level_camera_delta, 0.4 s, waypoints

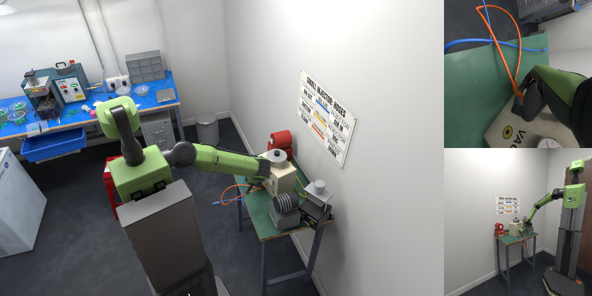R 149 1291 1126, 66 75 3, -43 33 84, 2, tips 18 35 106, 18 59 108, 6 45 63, -11 43 56. Base. Camera 2131, -5 65 76, 100 7 0

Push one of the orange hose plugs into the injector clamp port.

R501500500500499498498t500509495i502489494m500500500r500500500 B500500500
